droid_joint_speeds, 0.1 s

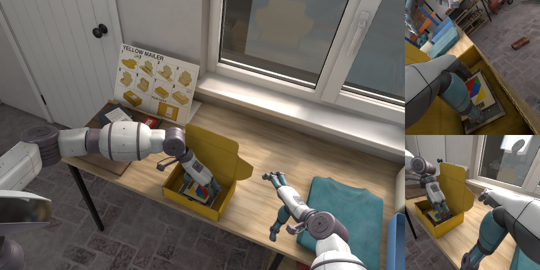R joints 75 79 -56 100 125 -39 -24, 691 -384 931, 0 50 -87, 87 42 24, 119, tips 21 -45 130, 30 159 131, 5 160 132. L joints 96 23 -82 86 86 -55 -38, 730 -114 799, 9 2 -100, 4 100 2, 100, tips 21 3 154, 30 -118 155, 6 -118 155. Torso joints 421. Base. Camera 101 -394 1895, 61 27 -75, 43 -90 3

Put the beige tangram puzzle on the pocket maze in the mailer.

[0.00, 0.00, 0.00, 0.00, 0.00, 0.00, 0.00, 0.00, 0.000, 0.000, 0.000, 0.000, 0.000, 0.000, 0.000, 0.000, 0.000, 0.00, 0.00, 0.00, 0.00, 0.00, 0.00, 0.00, 0.04, 0.000, 0.000, 0.000, 0.000, -0.018, 0.000, 0.000, 0.000, 0.000, 0.000, 0.000, 0.000, 0.00]
